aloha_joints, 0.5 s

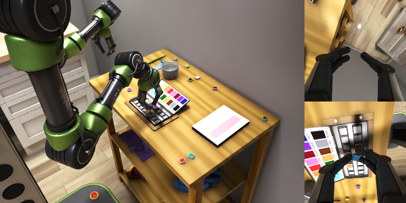R joints -28 -9 115 -21 -72 -149, 437 -78 50, 0 -1 -100, -100 5 0, 12, tips 0 -15 145, 12 13 145, -12 16 147. L joints 12 12 94 -42 -108 -94, 501 381 67, 0 1 -100, -35 94 1, 25, tips 0 22 145, 12 -20 146, -12 -20 146. Torso joints 697. Base. Camera -32 -770 771, 43 63 -65, 79 -61 -6
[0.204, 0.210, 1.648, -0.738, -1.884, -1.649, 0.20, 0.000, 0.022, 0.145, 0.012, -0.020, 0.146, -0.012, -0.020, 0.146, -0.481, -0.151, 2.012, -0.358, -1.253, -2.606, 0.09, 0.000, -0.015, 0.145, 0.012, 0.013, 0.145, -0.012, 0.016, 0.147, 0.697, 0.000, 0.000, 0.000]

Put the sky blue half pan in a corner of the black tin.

[0.204, 0.209, 1.649, -0.737, -1.884, -1.649, 0.20, 0.000, 0.022, 0.145, 0.012, -0.020, 0.146, -0.012, -0.020, 0.146, -0.662, -0.070, 1.904, -0.299, -1.195, -2.685, 0.00, 0.000, -0.012, 0.144, 0.012, 0.012, 0.145, -0.012, 0.010, 0.146, 0.697, 0.000, 0.000, 0.000]
